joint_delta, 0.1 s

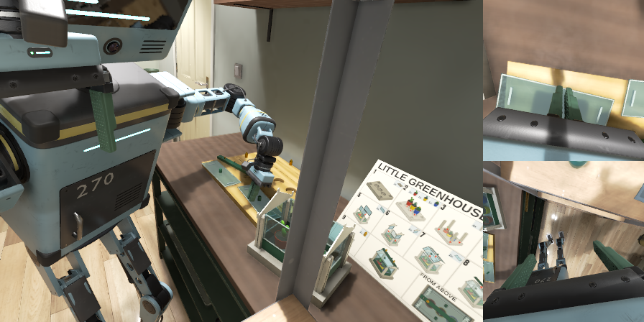R joints 153 46 -84 103 -51 115 -112, 367 -228 466, 0 0 -100, 0 -100 0, 110. L joints 91 89 -90 123 -87 73 -93, 309 394 48, -14 -21 -97, -83 56 0, 6. Torso joints 444. Base. Camera 657 -350 600, -43 79 -44, 86 50 7

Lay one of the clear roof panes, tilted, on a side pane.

L519504526479530542473528
